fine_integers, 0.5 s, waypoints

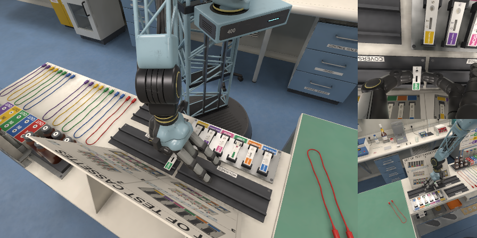R 505 -447 18, 5 3 -100, 80 60 6, 17, tips 0 -22 158, 30 124 157, 0 19 160, -30 124 158. Camera 818 -538 565, -62 22 -75, 40 92 -5
50540,-44699,1798,13884,27805,818,1713,0,-2172,15766,3034,12397,15742,0,1871,16005,-3034,12378,15789

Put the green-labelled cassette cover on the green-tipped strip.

50547,-44686,1712,13890,27790,847,1187,0,-2079,15767,3034,12097,16042,0,1414,15882,-3034,12278,15889
